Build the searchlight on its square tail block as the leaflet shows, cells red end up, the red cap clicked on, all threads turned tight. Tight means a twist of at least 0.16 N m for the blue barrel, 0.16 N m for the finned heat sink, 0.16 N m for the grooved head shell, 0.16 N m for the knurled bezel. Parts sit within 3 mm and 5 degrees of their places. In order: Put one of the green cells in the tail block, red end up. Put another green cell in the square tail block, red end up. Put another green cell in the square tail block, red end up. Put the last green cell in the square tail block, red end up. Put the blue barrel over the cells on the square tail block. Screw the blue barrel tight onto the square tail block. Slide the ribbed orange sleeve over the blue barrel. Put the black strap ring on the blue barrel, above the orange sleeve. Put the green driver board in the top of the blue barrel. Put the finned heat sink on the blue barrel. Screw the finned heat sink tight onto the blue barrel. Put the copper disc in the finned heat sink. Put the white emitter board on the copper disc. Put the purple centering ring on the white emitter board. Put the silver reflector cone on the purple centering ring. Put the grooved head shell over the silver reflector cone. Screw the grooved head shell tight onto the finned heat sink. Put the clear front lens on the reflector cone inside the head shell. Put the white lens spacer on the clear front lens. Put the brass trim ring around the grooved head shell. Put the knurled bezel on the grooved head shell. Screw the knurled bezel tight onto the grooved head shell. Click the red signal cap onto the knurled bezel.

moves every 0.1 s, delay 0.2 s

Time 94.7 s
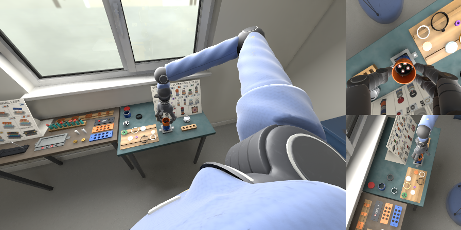C547 R489666391500600501406500534049t500463677i515535678m485535678e587539398 E465546

R499500499
R499500498
R499499497
R500499497
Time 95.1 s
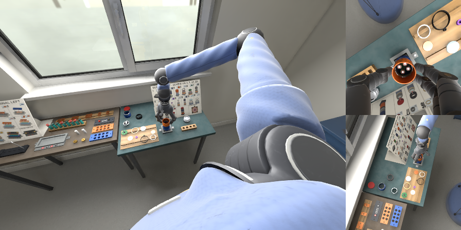C547 R489667391500600501406500534049t500463677i515535678m485535678e587540398 E465546

R501499498
R501499499
R500499500
R499499501
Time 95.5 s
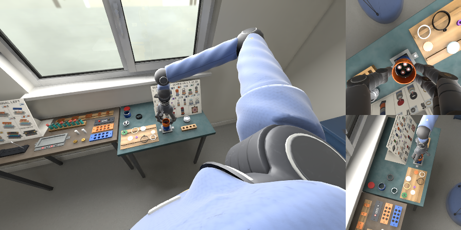C547 R489668391500600501406500534049t500463677i515536678m485535678e587540398 E465546

R499500500
R499502498
R500506497
R500510498
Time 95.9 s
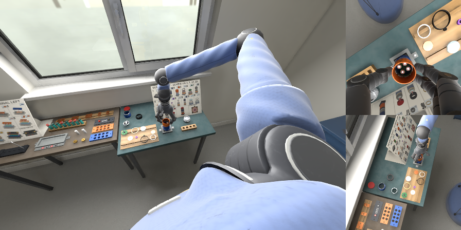C547 R489668391500600501406500534049t500463677i515536678m485535678e587540398 E465546

R500513499e498506501
R500514499
R499512499
R499511498
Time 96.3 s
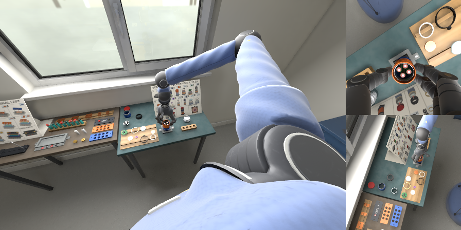C547 R489673391501600501406500534049t500463677i515536678m485535678e586542399 E465546

R500508499
R500505499t500506499i500495500m500495499
Rt500502500i500498500m500498500
Rt500499500i500501500m500501500
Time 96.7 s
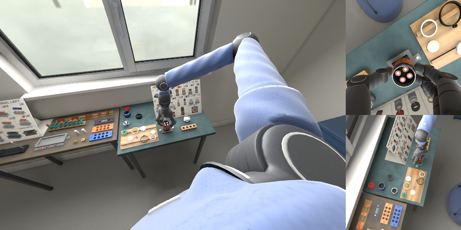C547 R489678391500600501406500534049t500463677i515536678m485535678e584544399 E465546

Rt500498500i500502500m500502500
Rt500497500i500503500m500503500
Rt500496500i500504500m500504500
Rm500504500
hold
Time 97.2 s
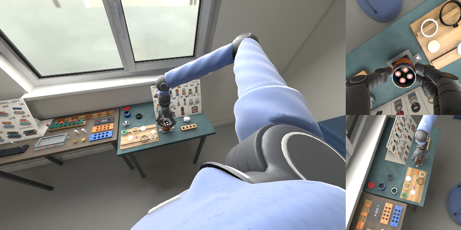C547 R489678391500600501406500534054t500461677i515538678m485537678e584545399 E465546

hold
hold
R500487498t500498500i500502500m500502500
R500475498
R499468498500499500500e506484497
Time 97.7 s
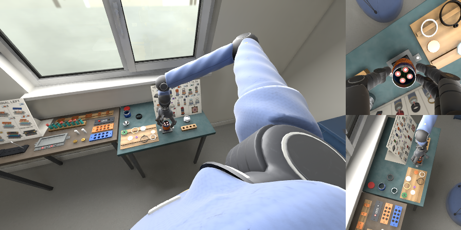C547 R489678391500600501406500534061t500458677i515541678m485540678e584545399 E465546

R496468497500497500500
R488478492500488499500
R479489486500477499500
R470497480499467499500e466494508
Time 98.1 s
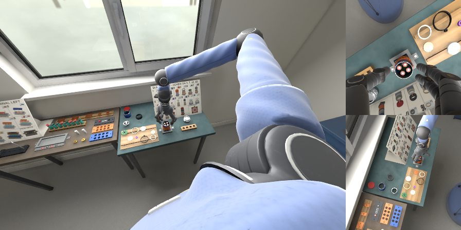C547 R489668391500600501405500532064t500456677i515542678m485542678e586539398 E465546

R465499477499461500500e462495508
R462501475500458500500e457495508
R463502474500458500500e456497507
R463505474499458500500e456499506
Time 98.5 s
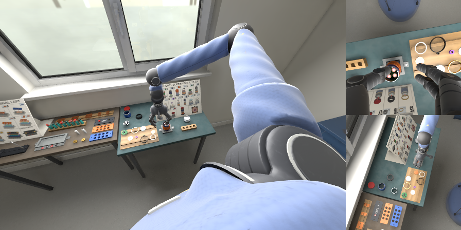C547 R478665384500600500401500489064t500456677i515542678m485542678e573536401 E465546

R463508475499459501500e457502504
R463513475499459501500e453505502
R465518476500460501500e454509501
R471523481500468501500
